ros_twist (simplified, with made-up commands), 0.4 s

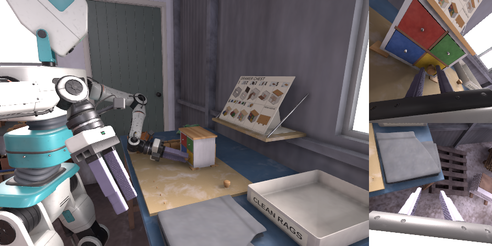R 451 -363 183, 45 -14 -88, 0 -99 15, 55. L 554 207 52, 96 5 -28, 25 -58 77, 33. Base. Camera 601 -770 448, -5 97 -22, 100 5 0

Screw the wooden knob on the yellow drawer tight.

right_twist: {linear: {x: 0.000, y: 0.000, z: 0.000}, angular: {x: 0.00, y: 0.00, z: 0.00}}
right_gripper: {position: 0.054}
left_twist: {linear: {x: 0.000, y: 0.000, z: 0.000}, angular: {x: 0.02, y: 0.00, z: 0.00}}
left_gripper: {position: 0.021}
cmd_vel: {linear: {x: 0.000, y: 0.000}, angular: {z: 0.000}}
